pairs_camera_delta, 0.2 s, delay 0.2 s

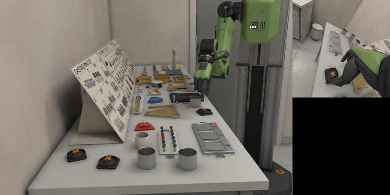R 251 -10 1131, 5 96 28, -45 27 -85, 44, tips 15 7 125, 15 87 126, 6 44 74, -10 40 66. Base. Camera 406, -4 -96 -28

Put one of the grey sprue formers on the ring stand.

position x=+0 y=+10 z=+3 rotation rx=-0.2 ry=-0.1 rz=-0.1 grip=+3 thumb thumb_x=+0 thumb_y=-2 thumb_z=+0 index index_x=+0 index_y=+2 index_z=+0 middle middle_x=+0 middle_y=+0 middle_z=+0 ring ring_x=+0 ring_y=+0 ring_z=+0 | base forward=+0 left=+0 turn_left=+0.0
